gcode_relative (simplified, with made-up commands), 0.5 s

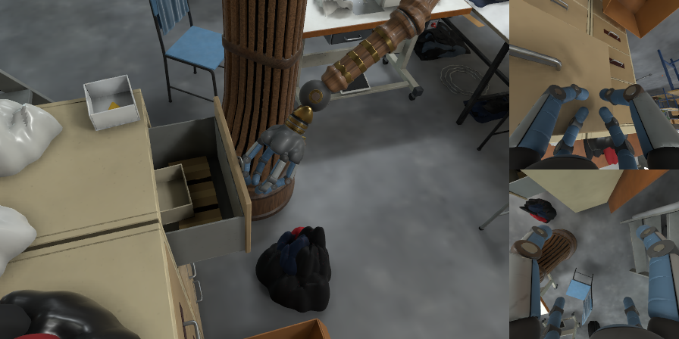R 534 -454 1663, 7 4 -100, -28 -96 -6, 195, tips 0 -110 179, 109 0 179, 0 109 179, -109 0 179. L 726 453 1212, 69 -19 -70, -29 81 -51, 37, tips 0 28 179, 28 0 179, 1 -29 179, -27 0 178. Camera 1273 740 2091, -53 -29 -80, -50 87 2

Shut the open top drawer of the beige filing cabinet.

T1 G91 G1 X0.6 Y-0.5 Z-0.3
T2 G91 G1 X79.2 Y-78.9 Z-1.3 A0.1 B0.1 C-7.0 S43.3
